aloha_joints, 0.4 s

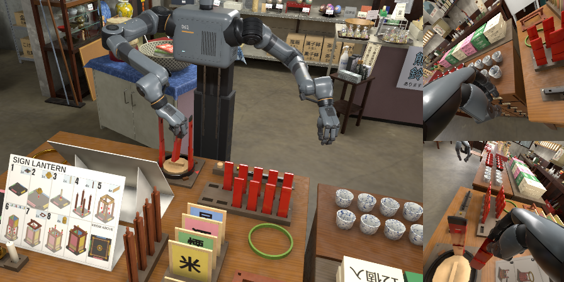R joints 79 34 -82 87 107 -49 -12, 530 89 248, -28 -2 -96, 24 97 -9, 2, tips 16 37 123, 24 55 125, 6 55 124, -13 42 56. L joints -48 38 36 121 42 -56 22, 271 619 206, -1 0 -100, -82 -57 0, 17, tips 17 -30 123, 25 -63 125, 6 -63 125, -13 -40 67. Torso joints 801. Base. Camera 1619 616 938, -81 -29 -51, -36 93 4
[-0.839, 0.667, 0.621, 2.113, 0.741, -0.975, 0.380, 0.17, 0.017, -0.030, 0.123, 0.025, -0.063, 0.125, 0.006, -0.063, 0.125, -0.013, -0.040, 0.067, 1.385, 0.600, -1.424, 1.521, 1.874, -0.859, -0.205, 0.02, 0.016, 0.037, 0.123, 0.024, 0.055, 0.125, 0.006, 0.055, 0.124, -0.013, 0.042, 0.056, 0.801, 0.000, 0.000, 0.000]

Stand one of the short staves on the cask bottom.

[-0.840, 0.667, 0.621, 2.114, 0.740, -0.976, 0.382, 0.18, 0.017, -0.030, 0.123, 0.025, -0.064, 0.125, 0.006, -0.063, 0.125, -0.013, -0.040, 0.067, 1.259, 0.540, -1.229, 1.247, 2.091, -1.324, -0.979, 0.00, 0.020, 0.066, 0.109, 0.023, 0.037, 0.117, 0.006, 0.040, 0.116, -0.013, 0.042, 0.056, 0.801, 0.000, 0.000, 0.000]
